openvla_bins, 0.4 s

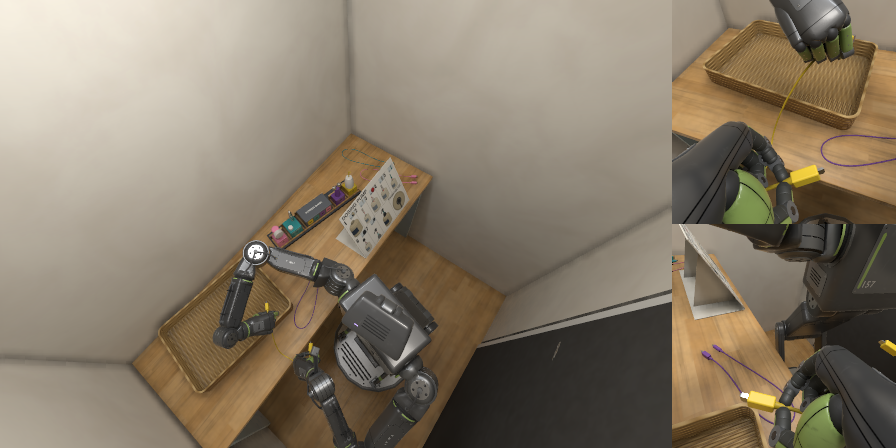R -266 354 1202, 0 1 100, 100 -9 0, 0, tips 18 37 106, 19 51 107, 7 45 63, -10 42 56, -22 42 51. L -95 489 1140, 25 -5 97, 96 -12 -26, 0, tips 17 -38 105, 19 -52 107, 7 -45 63, -10 -42 56, -22 -42 51. Base. Camera 1449, -7 -45 -89

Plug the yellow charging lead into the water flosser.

128 127 128 125 123 119 0 128 128 128 128 128 128 128 128 128 128 128 128 128 128 128 140 123 115 134 129 117 0 128 128 128 128 128 128 128 128 128 128 128 128 128 128 128 128 128 128
